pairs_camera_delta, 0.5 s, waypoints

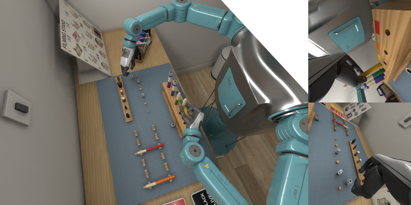R -133 -168 794, 0 45 89, -46 79 -40, 11, tips 17 29 106, 18 66 108, 6 44 74. L 134 19 641, -44 -62 65, -88 43 -19, 2, tips 16 -34 125, 16 -58 126, 7 -45 64. Base. Camera 717, 0 -45 -89

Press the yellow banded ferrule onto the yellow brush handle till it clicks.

R: position x=-3 y=+1 z=+5 rotation rx=+0.1 ry=-0.2 rz=+0.1 thumb thumb_x=+0 thumb_y=+0 thumb_z=-1 index index_x=+0 index_y=+0 index_z=+0 middle middle_x=-1 middle_y=+0 middle_z=-1 | L: position x=-1 y=+0 z=+0 rotation rx=-0.1 ry=+0.1 rz=-0.1 grip=-2 thumb thumb_x=+0 thumb_y=-7 thumb_z=-2 index index_x=+1 index_y=+8 index_z=-2 middle middle_x=+0 middle_y=+0 middle_z=+0 | base forward=+0 left=+0 turn_left=+0.0
